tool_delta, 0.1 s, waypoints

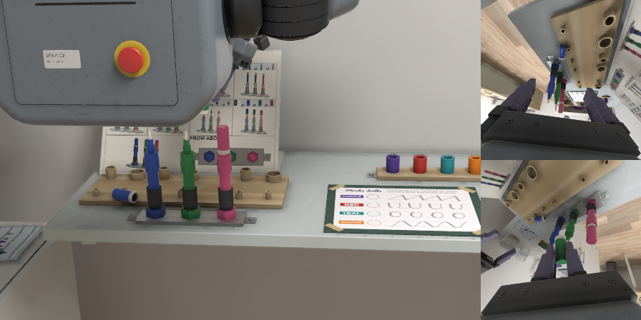R -78 367 1464, -46 88 -14, 77 31 -56, 23. L -321 422 1551, 50 79 -36, 58 0 82, 94. Base. Camera 621, -1 33 94, 100 4 0

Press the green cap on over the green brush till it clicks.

R463496536482497543490 L500500500500500501500 B500500500
